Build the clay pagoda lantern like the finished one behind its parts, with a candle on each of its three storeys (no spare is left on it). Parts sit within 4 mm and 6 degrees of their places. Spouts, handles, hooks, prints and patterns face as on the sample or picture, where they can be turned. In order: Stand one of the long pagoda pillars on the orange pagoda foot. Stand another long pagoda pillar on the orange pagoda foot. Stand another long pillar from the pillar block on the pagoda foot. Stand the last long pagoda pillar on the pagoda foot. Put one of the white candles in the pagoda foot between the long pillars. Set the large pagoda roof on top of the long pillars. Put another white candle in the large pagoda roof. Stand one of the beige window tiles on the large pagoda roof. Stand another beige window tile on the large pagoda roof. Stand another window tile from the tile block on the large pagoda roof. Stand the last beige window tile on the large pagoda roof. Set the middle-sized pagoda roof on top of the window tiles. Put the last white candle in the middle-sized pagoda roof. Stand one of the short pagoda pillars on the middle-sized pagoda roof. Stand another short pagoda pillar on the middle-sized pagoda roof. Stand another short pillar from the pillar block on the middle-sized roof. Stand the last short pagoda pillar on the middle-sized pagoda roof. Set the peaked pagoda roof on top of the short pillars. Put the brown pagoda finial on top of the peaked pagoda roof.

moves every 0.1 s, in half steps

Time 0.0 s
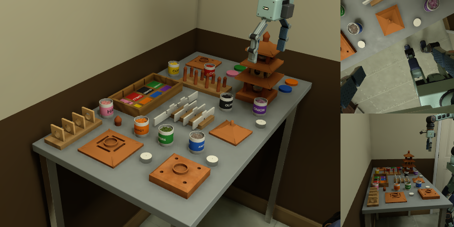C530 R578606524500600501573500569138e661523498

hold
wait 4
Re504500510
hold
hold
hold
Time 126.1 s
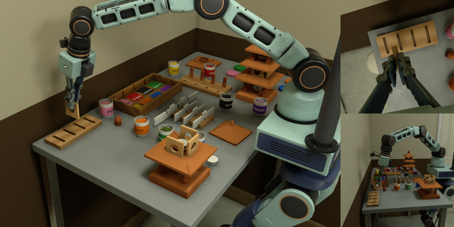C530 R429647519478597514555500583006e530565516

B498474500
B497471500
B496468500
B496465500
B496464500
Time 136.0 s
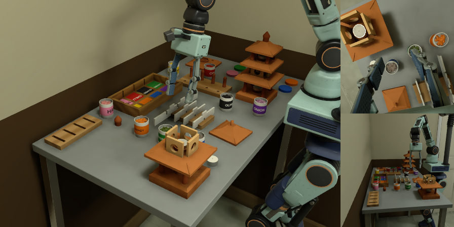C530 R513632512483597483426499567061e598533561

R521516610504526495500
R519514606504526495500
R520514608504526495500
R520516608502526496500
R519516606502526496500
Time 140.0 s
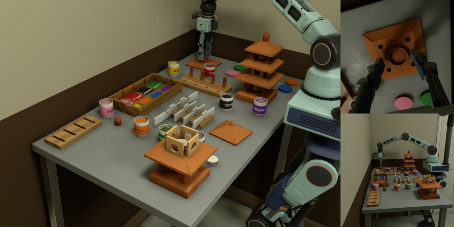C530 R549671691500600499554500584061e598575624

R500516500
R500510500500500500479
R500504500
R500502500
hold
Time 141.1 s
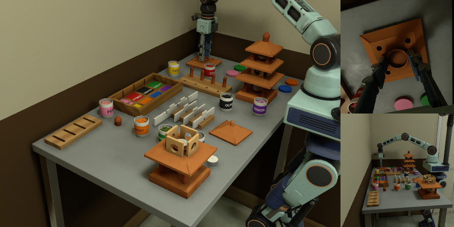C530 R549671691501600499554500584046e598575623

R498402492
R494402469
R489418440
R484446412
R481464398
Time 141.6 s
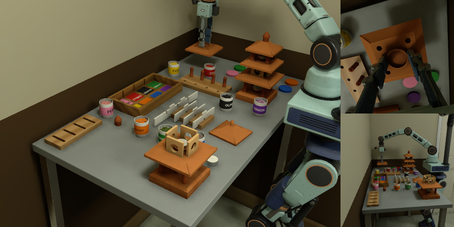C530 R548651682500600500554500584046e601558613

R481476391
R481480391
R480484389
R479484387
R480482389
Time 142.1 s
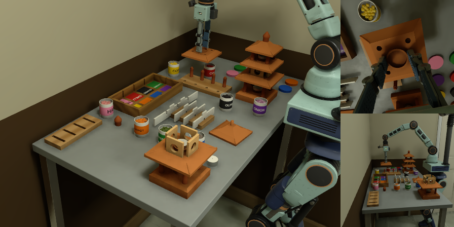C530 R542646652500600500554500584046e603542596

R481482391500502500500
R480482389
R480482392e510476457
R480482392
R481484391497500499500
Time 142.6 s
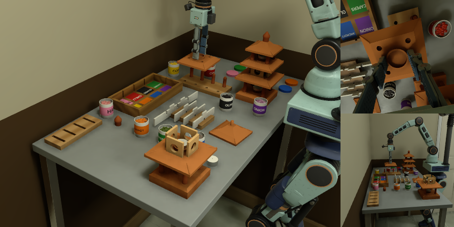C530 R536642619500600501555499583046e605534582

R479484387
R480484389
R481482391
R480482389
R480484389
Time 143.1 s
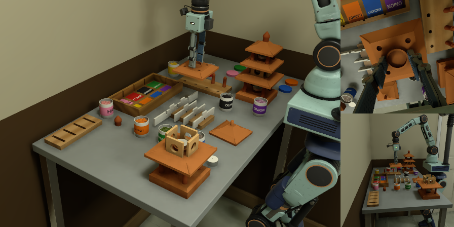C530 R531639592500600500555500583046e607530570

R480484389500500500500
R481482391
R480482389
R480484389
R480484389497502499500
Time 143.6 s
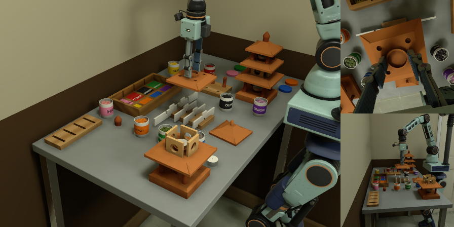C530 R525635562500600501555500583046e605529562

R480484392
R479484390500500500500
R481484391
R480484389
R481484391
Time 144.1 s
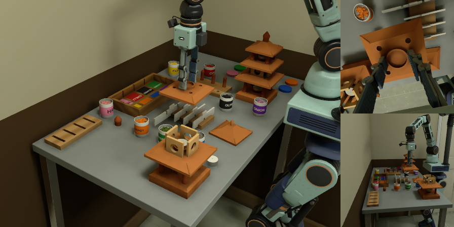C530 R519631529500600501556499583046e597533554

R481484394
R481484391
R480484389498502501500
R481484391
R480484392
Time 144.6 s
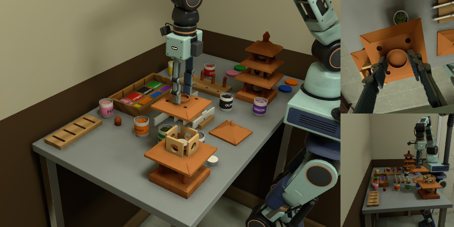C530 R513627499500600501557499582046e587540542

R482486400
R484492412
R490508439
R494526465
R497528486
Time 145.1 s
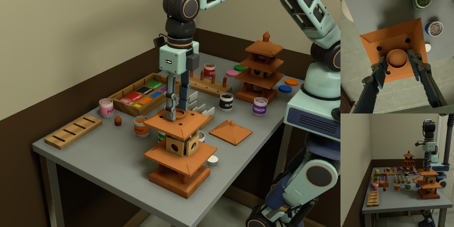C530 R509629478500600500557500582046e579549530

R499522498
R501510502
hold
hold
hold
hold
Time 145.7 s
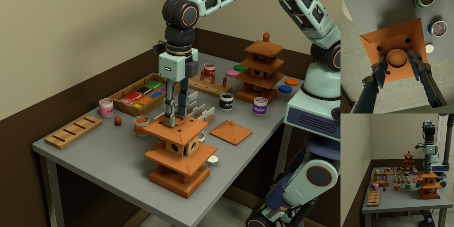C530 R509632478500600500557500582046e579550530

R514498492e503496505
R524500486
R524504486498500501500
R517506490
R509502495
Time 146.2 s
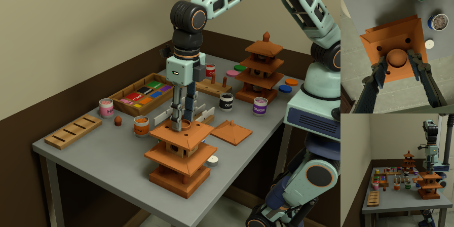C530 R514634475499600499557501582046e580548531

hold
hold
hold
R500498500
hold
R500500500
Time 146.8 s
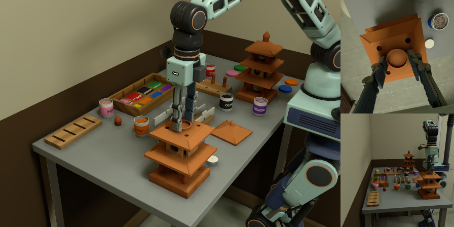C530 R514634475500600499557501582046e580548531

R500502500498500501500
R501506502
R501506502
R500506500
R500506500
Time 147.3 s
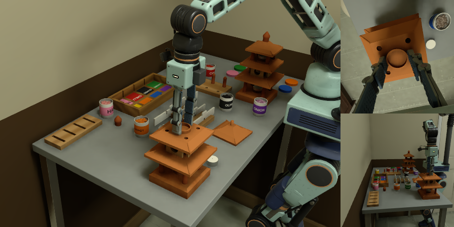C530 R513636475499600498557502582046e580548531

R501504502
R501502502
hold
hold
R500498500
hold
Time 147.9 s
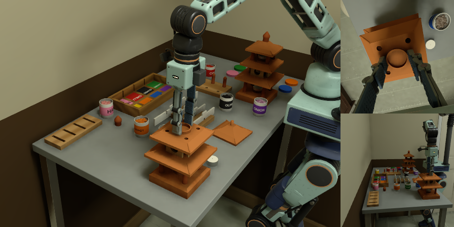C530 R514636475499600499557502582046e580548531

hold
hold
R500496500500500500500
hold
hold
hold
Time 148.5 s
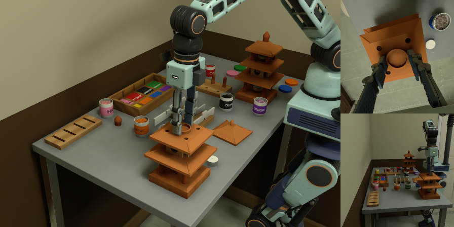C530 R514636475500600499557501582046e580548531

R500500500500500500513
R500502500
R500504500
hold
hold
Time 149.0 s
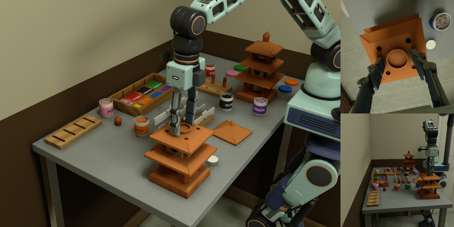C530 R513637475499600499557501582059e580549531

hold
R502488499
R504472502500498500500
R521462516500492500500
R541462532500486500491
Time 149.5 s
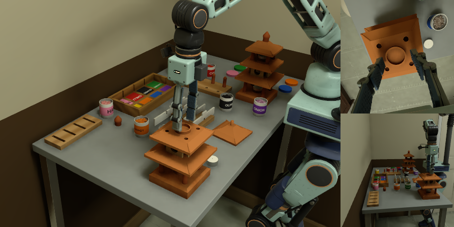C530 R515632476500600499555501584060e582546532

R561468546500476500500
R570474554500468500500
R571488556500464500500
R569508553501464497500
R557540543501464497500
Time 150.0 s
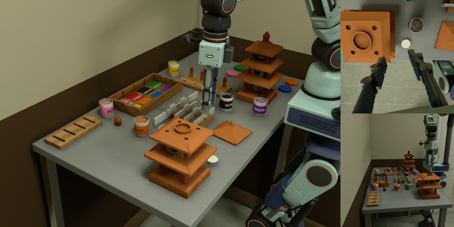C530 R534628490499600498528502596050e599532543

R542566533502462499500
R525586520502462499500
R512594509502462499500
R504596502502464499500
R503592501500466500500
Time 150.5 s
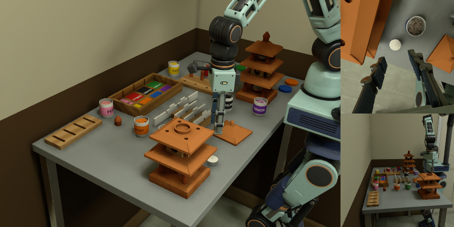C530 R540651495500600500493500600051e595534545

R500582500500472500500
R500570500500478500500
R500548500500488500500
R501528502
R500512500
